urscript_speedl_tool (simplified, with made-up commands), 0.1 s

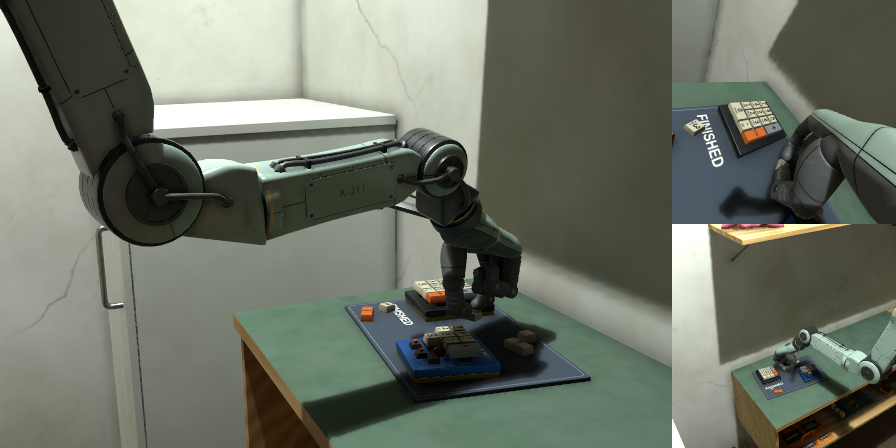R 183 366 986, 1 100 0, 71 -1 70, 3, tips 22 39 129, 25 70 131, 8 53 78, -13 50 69. Camera 394, 0 23 97, 100 2 0

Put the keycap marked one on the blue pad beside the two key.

speedl(in_tool([0.013, -0.140, -0.076, 0.06, 0.03, -1.12]), a=5)
rq_move(255)
set_thumb([0.000, 0.000, 0.000])
set_index([0.000, 0.000, 0.000])
set_middle([0.000, 0.000, 0.000])
set_ring([0.000, 0.000, 0.000])
